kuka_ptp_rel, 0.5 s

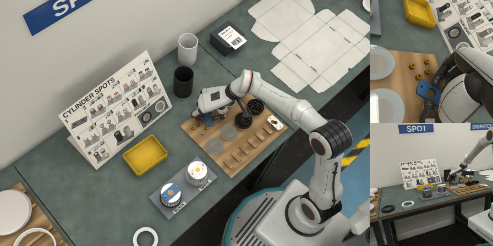R joints 17 14 107 30 57 -104, 616 -40 -2, 0 0 -100, 72 70 0, 16, tips 24 40 154, 25 92 156, 9 62 95, -14 59 84, -31 57 77. Torso joints 325. Base. Camera 214 678 1566, 26 -36 -89, -76 -65 4

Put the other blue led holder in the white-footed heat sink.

PTP_REL {A1 -0.08, A2 -1.89, A3 -1.32, A4 -2.67, A5 2.51, A6 2.40}
GRIP(0.0)
SET_thumb({thumb_x -0.4, thumb_y 2.3, thumb_z -0.8})
SET_index({index_x 0.9, index_y -3.5, index_z -0.9})
SET_middle({middle_x 0.0, middle_y 1.0, middle_z -2.6})
SET_ring({ring_x 0.1, ring_y 0.7, ring_z -1.6})
SET_little({little_x -0.1, little_y 1.2, little_z -1.7})
